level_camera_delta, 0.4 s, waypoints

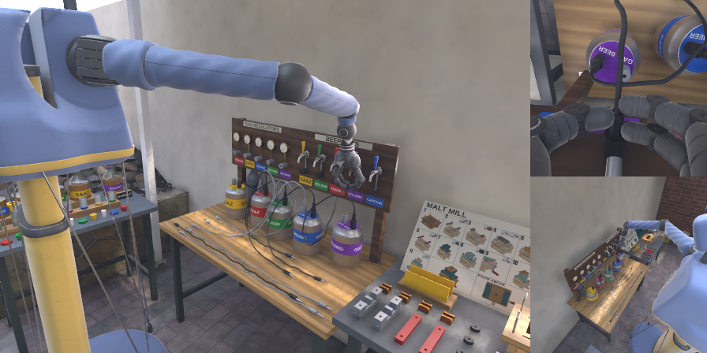R 372 486 1361, 15 98 13, -71 2 70, 5, tips 0 -16 160, 15 9 160, -15 14 161. Base. Camera 845, 1 31 95, 100 -2 0

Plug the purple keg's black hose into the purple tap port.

R499499501500500500520t500492500i500513500m500509499 B500500500
